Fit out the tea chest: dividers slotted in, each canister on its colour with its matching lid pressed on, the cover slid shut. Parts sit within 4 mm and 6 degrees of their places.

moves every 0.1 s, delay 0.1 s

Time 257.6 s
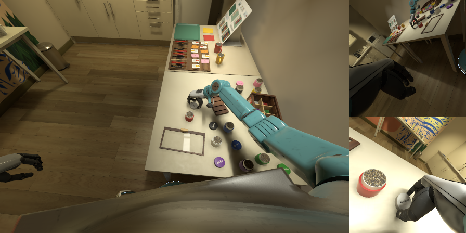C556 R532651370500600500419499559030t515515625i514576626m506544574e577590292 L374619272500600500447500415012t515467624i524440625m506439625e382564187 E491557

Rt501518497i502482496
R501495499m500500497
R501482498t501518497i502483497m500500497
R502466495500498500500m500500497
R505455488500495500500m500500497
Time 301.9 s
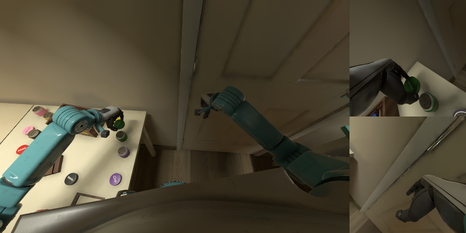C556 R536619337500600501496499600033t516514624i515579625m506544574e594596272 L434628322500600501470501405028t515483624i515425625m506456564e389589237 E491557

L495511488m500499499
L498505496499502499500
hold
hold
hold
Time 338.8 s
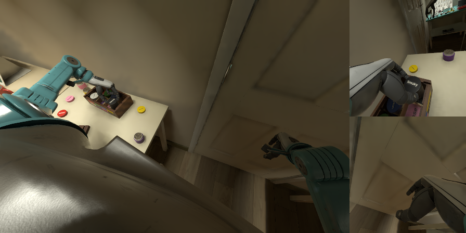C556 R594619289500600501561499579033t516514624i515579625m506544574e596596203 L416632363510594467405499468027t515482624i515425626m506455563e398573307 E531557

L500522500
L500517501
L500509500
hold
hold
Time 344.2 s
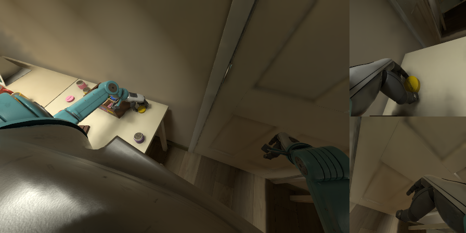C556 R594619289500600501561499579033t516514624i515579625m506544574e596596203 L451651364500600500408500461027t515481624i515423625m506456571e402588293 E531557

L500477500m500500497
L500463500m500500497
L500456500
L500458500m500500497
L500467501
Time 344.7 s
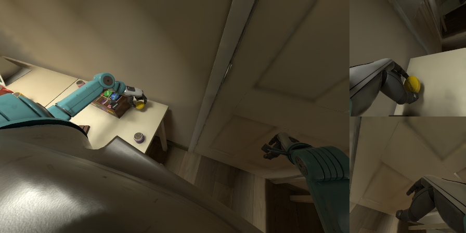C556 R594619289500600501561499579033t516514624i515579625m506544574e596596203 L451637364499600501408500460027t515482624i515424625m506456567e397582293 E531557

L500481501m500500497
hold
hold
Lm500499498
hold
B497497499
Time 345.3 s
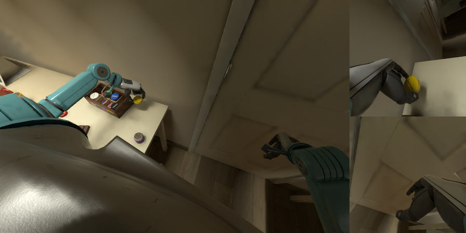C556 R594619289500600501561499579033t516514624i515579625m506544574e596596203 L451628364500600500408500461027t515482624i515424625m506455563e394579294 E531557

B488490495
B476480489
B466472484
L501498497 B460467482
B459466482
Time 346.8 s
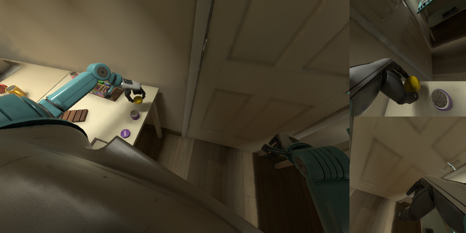C556 R594619289500600501561499579033t516514624i515579625m506544574e594596200 L451628364499600500408500461027t515482624i515424625m506455562e393579293 E531557

B440510480
B437510478
B435511477
B435511478
B436511478
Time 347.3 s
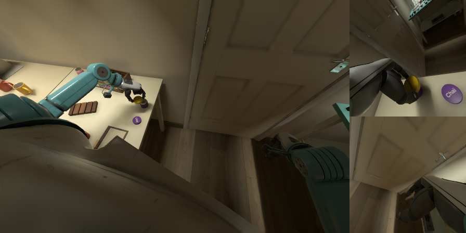C556 R594619289500600501561499579033t516514624i515579625m506544574e593596199 L451628364499600500408500461027t515482624i515424625m506455562e392579293 E531557

B439510479
B444509481
B450508483
B458507485
B467506488
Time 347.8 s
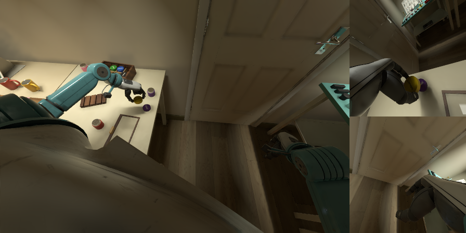C556 R594619289500600501561499579033t516514624i515579625m506544574e595596201 L452628364500600500408500461027t515482624i515424625m506455562e394579294 E531557

B477504492
B487502496
B495502498
B496507497
B490516494
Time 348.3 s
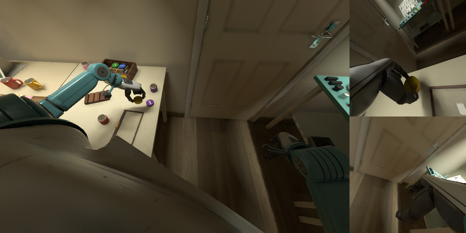C556 R594619289500600501562499579033t516514624i515579625m506544574e596596203 L451628364500600500408500461027t515482624i515424625m506455562e394579295 E531557

B483526490
B477534486
B473541483
B470547481
B467552479
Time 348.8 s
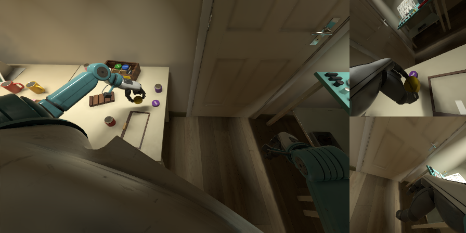C556 R594619289500600501561499579033t516514624i515579625m506544574e592596202 L451628364499600500408500461027t515482624i515424625m506455562e391579295 E531557

B465555477
B464557477
B465556477
B466554478
B468551479
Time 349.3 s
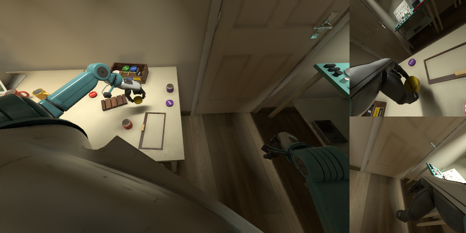C556 R594619289500600501561499579033t516514624i515579625m506544574e593596202 L452628364500600500408500461027t515482624i515424625m506455562e392579295 E531557

B470547481
B474541483
B479533486
B484525490
B489516493
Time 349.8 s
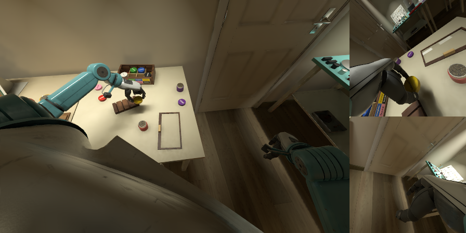C556 R594619289501600501562499579033t516514624i515579625m506544574e595596202 L452628364500600500408500461027t515482624i515424625m506455562e394579295 E531557

B495508497
B499509497
B501521493
B501536487
B500545484
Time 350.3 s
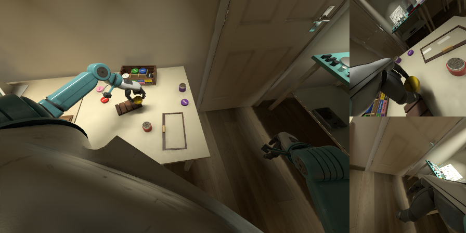C556 R594619289500600501561499579033t516514624i515579625m506544574e593596204 L451628364499600501408500460027t515482624i515424625m506455562e392579297 E531557

B500544484
B500534488
B500518494
hold
hold
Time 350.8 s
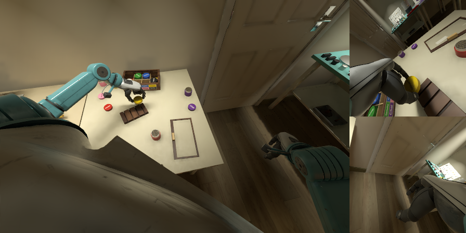C556 R594619289501600501562499579033t516514624i515579625m506544574e597596202 L452629364500600500408500461027t515482624i515424625m506455562e395579294 E531557

hold
hold
hold
hold
L496493504500496500500
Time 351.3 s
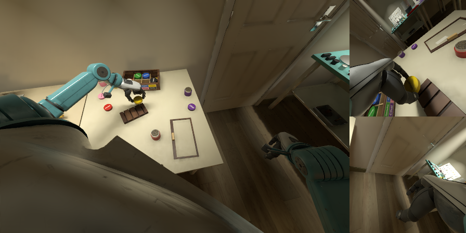C556 R594619289500600501561499579033t516514624i515579625m506544574e596596203 L451628364500600500408500461027t515482624i515424625m506455562e394579294 E531557

L491487509500492500500
L485489514500488500500
L481496518500484500500
L479500521500482500500
L479500521500481500500
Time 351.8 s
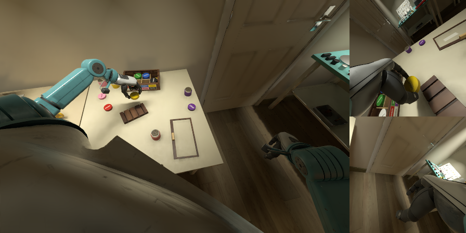C556 R594619289500600501561499579033t516514624i515579625m506544574e596596203 L445625370500600500418500443027t515482624i515424625m506455562e393578295 E531557

L479500521500481500500
L479500521501481500500
L478500521501481501500
L479500521500482501500
L479499521500482500500
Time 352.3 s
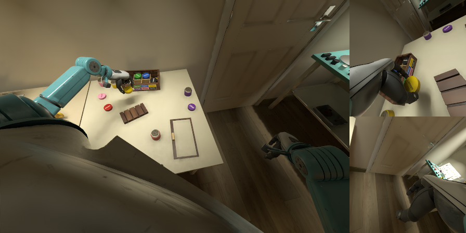C556 R594619289500600501561499579033t516514624i515579625m506544574e596596203 L434625382500600500442500419027t515482624i515424625m506455562e395578296 E531557

L479500521500481500500
L478500520501481500500
L479500520501481501500
L479500521500482501500
L479500521500482500500
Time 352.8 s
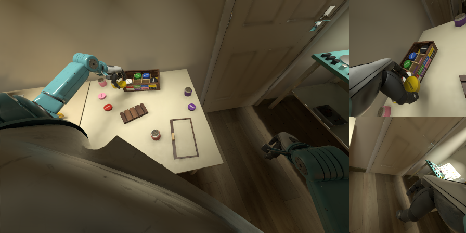C556 R594619289500600501561499579033t516514624i515579625m506544574e596596203 L423625392500600500472500404027t515482624i515424625m506455562e398578301 E531557

L479500521501481500500
L479500520501481501500
L479500520500482501500
L479499521500482500500
L479500522500481500500
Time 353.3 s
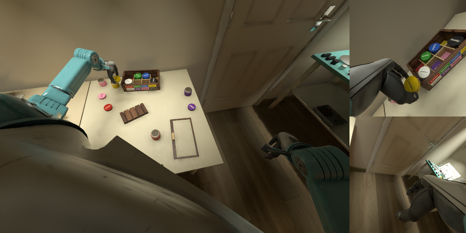C556 R594619289500600501561499579033t516514624i515579625m506544574e596596203 L413625402500600500502500400027t515482624i515424625m506455562e402578307 E531557

L479500521501481501500
L479502521501481501500t502483497
L479505520500482501500
L484513516500486500500
L490519511501491501500
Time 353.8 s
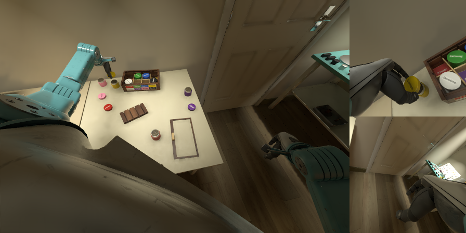C556 R594619289500600501562499579033t516514624i515579625m506544574e596596203 L401626414500600499537499407027t516482624i515424625m506455562e414574320 E531557

L495515505501496501500
hold
hold
L500500500
hold
L500505500
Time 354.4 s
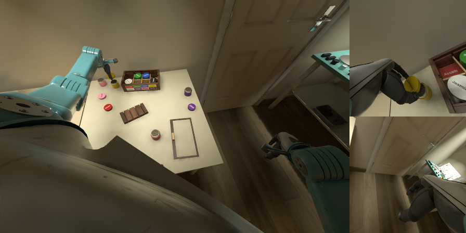C556 R594619289500600501561499579033t516514624i515579625m506544574e596596203 L399631416500600500542500409027t516482624i515424625m506455562e416574322 E531557

L500512499500499500500
L500519499500499499500
L500521499
L500520499
L500515500
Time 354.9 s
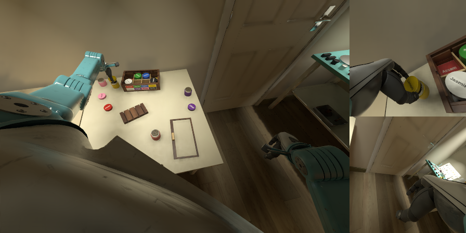C556 R594619289500600501561499579033t516514624i515579625m506544574e596596203 L399639416501600500543500410027t516482624i515424625m506455562e420574324 E531557

L500510500
hold
hold
hold
Lt500491499i501509499
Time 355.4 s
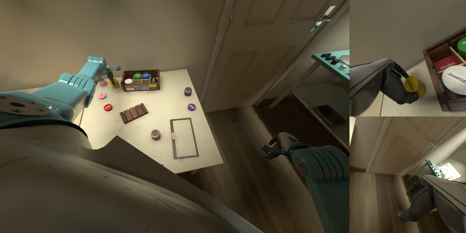C556 R594619289500600501561499579033t516514624i515579625m506544574e596596203 L399642416500600500543500410027t516482624i515424625m506455562e422574325 E531557

Lt499500500i500501500
Lt500501500i500499500
Lt500501500i500498500
Lt500502500i500498500
Lt500502500i500498500
Lt500506500i500495500m500501504
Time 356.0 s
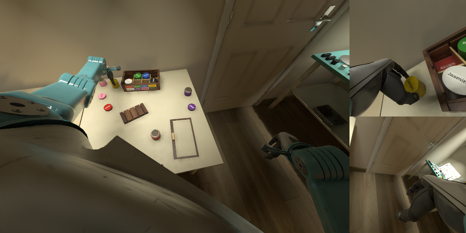C556 R594619289500600501561499579033t516514624i515579625m506544574e596596203 L399642416500600500543500410032t515485624i515421625m506455562e422574325 E531557

Lt500505500i500496500m500502507
Lm500501509
Lt500501500m500501507
L500495501m500500505
L500484501
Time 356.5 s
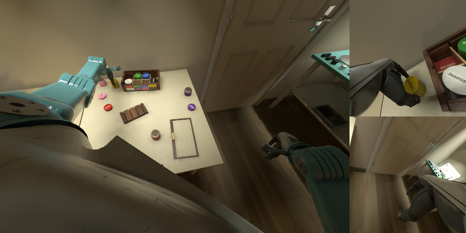C556 R594619289500600501561499579033t516514624i515579625m506544574e596596203 L399641416500600500543500410037t515489624i515417625m506457572e421574325 E531557

L502482495m500499502
L507491487
L510501482
L510506481
L507508486
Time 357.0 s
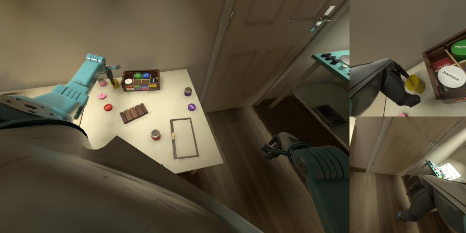C556 R594619289500600501561499579033t516514624i515579625m506544574e596596203 L402638410500600500543500410038t515489624i515417625m506456574e413580315 E531557

L504508493
L502507498
L502510497
L502513496
L502516494i501502500
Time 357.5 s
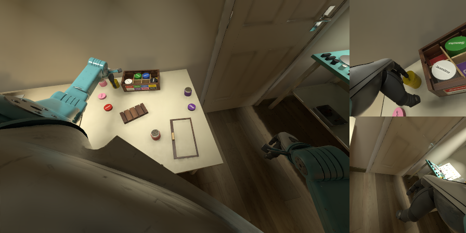C556 R594619289500600501561499579033t516514624i515579625m506544574e596596203 L403639408500600502543502410039t515489624i515415625m506456574e412582313 E531557

L502517494
Li501504501
Li501505501
L501515496495500499500i501506501
hold
L500513498i502507501
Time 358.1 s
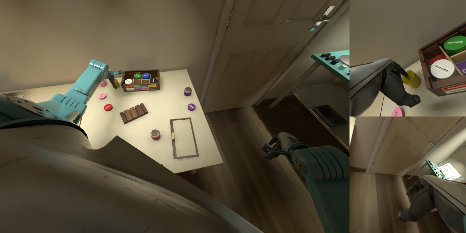C556 R594619289500600501561499579033t516514624i515579625m506544574e596596203 L403640408499600504543504410039t515489624i514414625m506456574e412583312 E531557

L495498508i502507501
L490484518i502507501
L490483517499498496500
L493491508502494494500i500498500
L495501502504491491500i499496500
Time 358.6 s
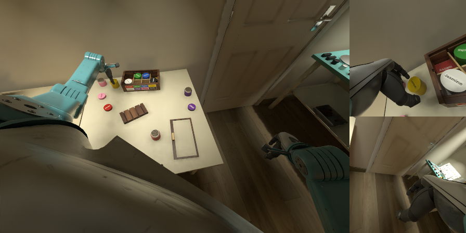C556 R594619289500600501561499579033t516514624i515579625m506544574e596596203 L400635413504600502547500412036t515489624i516421626m506456574e414578318 E531557

L495504503506490490500
L494506503507489490500
L494505502507489490500
L495504501506491491500i500499499
L496505501505493494500
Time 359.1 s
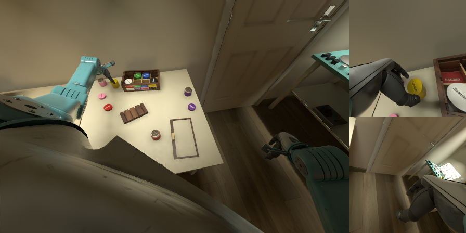C556 R594619289500600501561499579033t516514624i515579625m506544574e596596203 L398637415520597515562500421037t515489624i515418626m506456574e415580317 E531557

L498507501503496497500
L500510500502498499500
L500511500
L500511500
hold
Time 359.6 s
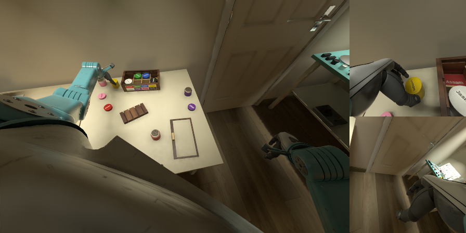C556 R594619289500600501561499579033t516514624i515579625m506544574e596596203 L398642415522596519565500424038t515489624i515417625m506456574e417580317 E531557

L500503500
L500500500
hold
hold
Lt500495500i500506500
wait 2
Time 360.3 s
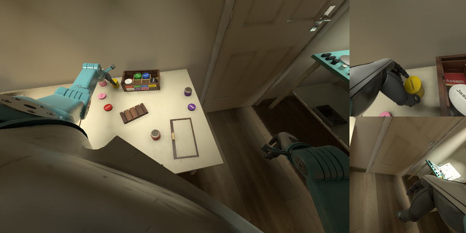C556 R594619289500600501561499579033t516514624i515579625m506544574e596596203 L398643415522596519565500424033t515486625i515421625m506456574e417581317 E531557

Lt500496500i500505500
Li500505500
Lt500501500i500501500
Lt500497500i500503500m500500499
Lt500491499i500507499m500500497
Lt501487498i501511498
Lm500500497
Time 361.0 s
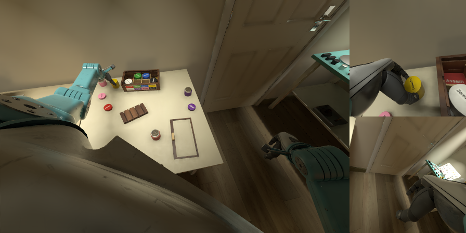C556 R594619289500600501561499579033t516514624i515579625m506544574e596596203 L398643415522596519565500424028t515483624i515425625m506456572e417581317 E531557

L500493500t501487498i502513498m500500497
L500480500i501513498m500500497
L500466500m500500497
L501455500m500500497
L510453502
